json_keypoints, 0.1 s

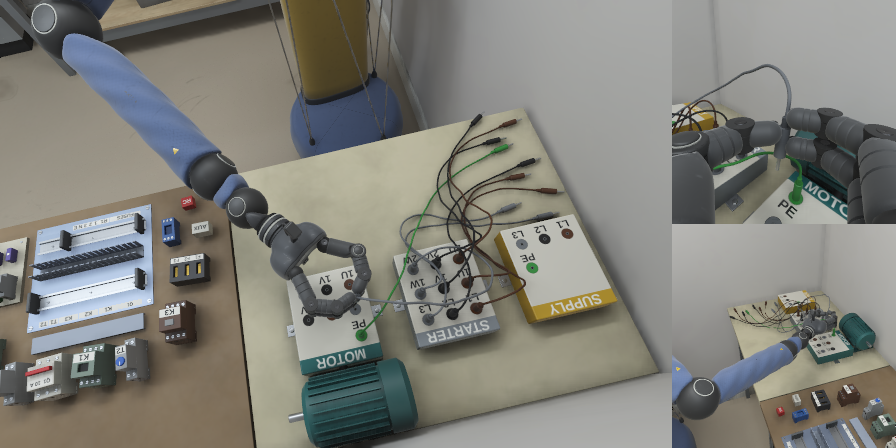R 1055 -267 186, 85 53 -5, 53 -85 4, 3, tips 0 -14 159, 15 12 160, -15 12 160. Camera 1202 -292 846, -40 4 -92, 31 95 -9
{"arm": {"points": [953.7, -330.7, 192.0, 1049.1, -257.3, 185.5, 1061.5, -277.1, 186.5], "thumb": [0.0, -13.9, 158.5], "index": [15.2, 11.5, 160.2], "middle": [-15.2, 12.4, 160.3]}}

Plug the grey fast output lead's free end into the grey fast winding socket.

{"arm": {"points": [951.9, -333.6, 137.2, 1048.5, -261.8, 131.5, 1059.0, -278.7, 132.4], "thumb": [0.0, -8.9, 155.5], "index": [15.2, 6.5, 157.2], "middle": [-15.2, 7.4, 158.3]}}
